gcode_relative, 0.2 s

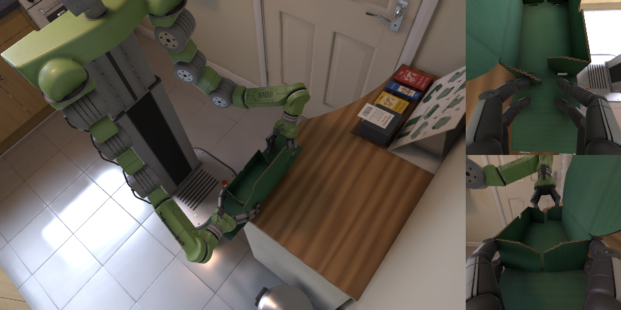R 498 -35 833, -7 98 -17, 100 7 -1, 123, tips 18 -71 146, 18 68 147, -18 69 147, -18 -71 146. L 494 202 832, 6 -57 -82, -100 -1 -7, 43, tips 18 28 146, 18 -30 146, -18 -29 147, -18 28 146. Base. Camera 903 -319 1962, -42 31 -85, 76 64 -14

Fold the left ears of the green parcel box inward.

T1 G91 G1 X0.0 Y0.0 Z0.0 A0.0 B0.0 C0.0 S108.6
T1 M100 (thumb) 0.0 -8.1 -2.0
T1 M100 (index) 0.0 13.0 0.0
T1 M100 (middle) 0.0 13.0 0.0
T1 M100 (ring) 0.0 -13.0 1.0
T2 G91 G1 X-0.1 Y-1.8 Z0.0 A-0.3 B-0.3 C0.2 S26.8
